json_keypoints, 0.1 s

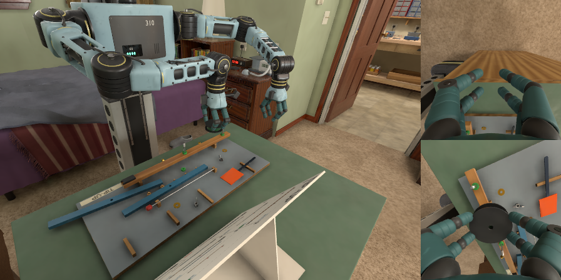R 398 107 898, -1 -1 -100, 94 -35 0, 52, tips 19 -34 118, 19 34 118, -19 34 118, -19 -34 118. L 462 402 868, 0 0 -100, 100 1 0, 26, tips 18 21 131, 19 -21 131, -19 -20 131, -19 21 131. Base. Camera 884 -379 1274, -60 58 -54, 68 73 3
{"right": {"points": [399.1, 107.6, 1017.6, 364.7, 119.2, 897.8, 432.0, 94.4, 897.5], "thumb": [18.6, -34.0, 117.8], "index": [18.6, 34.0, 118.0], "middle": [-18.6, 33.7, 117.9], "ring": [-18.6, -33.9, 118.3]}, "left": {"points": [462.2, 401.9, 988.2, 485.3, 402.2, 868.2, 439.6, 401.7, 868.1], "thumb": [18.5, 21.3, 130.9], "index": [18.6, -20.5, 130.8], "middle": [-18.6, -20.5, 130.9], "ring": [-18.6, 20.6, 131.1]}, "base": [0.0, 0.0, 0.000]}

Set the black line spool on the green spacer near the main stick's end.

{"right": {"points": [394.3, 126.2, 1012.2, 367.6, 136.7, 892.3, 421.1, 117.0, 892.2], "thumb": [18.6, -29.2, 116.7], "index": [18.6, 25.5, 116.2], "middle": [-18.6, 25.3, 116.1], "ring": [-18.6, -25.3, 116.1]}, "left": {"points": [462.3, 401.4, 988.3, 485.6, 401.7, 868.4, 439.4, 401.2, 868.3], "thumb": [18.5, 21.5, 130.9], "index": [18.6, -20.2, 130.9], "middle": [-18.6, -20.1, 131.2], "ring": [-18.6, 20.1, 131.4]}, "base": [0.1, 0.0, 0.000]}
